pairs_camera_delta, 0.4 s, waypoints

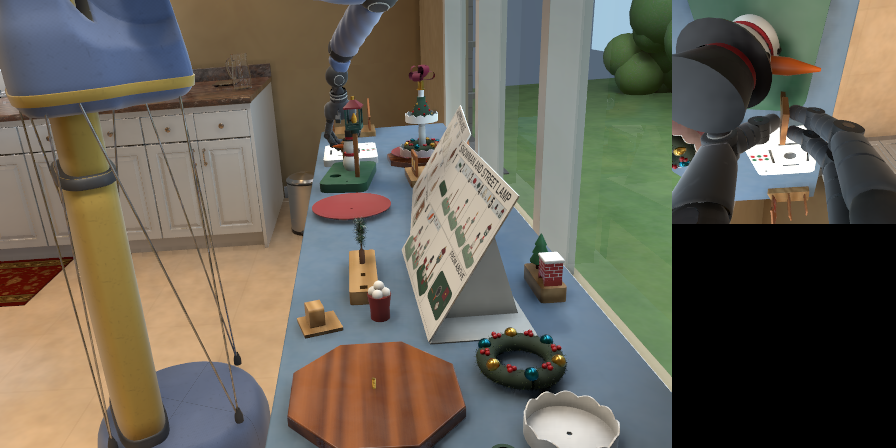R 26 -292 2114, 9 77 63, -99 -3 17, 8, tips 0 -16 176, 15 15 178, -15 14 178. Base. Camera 570, -8 -93 -35

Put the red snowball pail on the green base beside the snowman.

position x=+0 y=+0 z=+0 grip=+15 thumb thumb_x=+0 thumb_y=-7 thumb_z=+0 index index_x=+0 index_y=+8 index_z=+0 middle middle_x=+0 middle_y=+8 middle_z=+0 | base forward=+0 left=+0 turn_left=+0.0
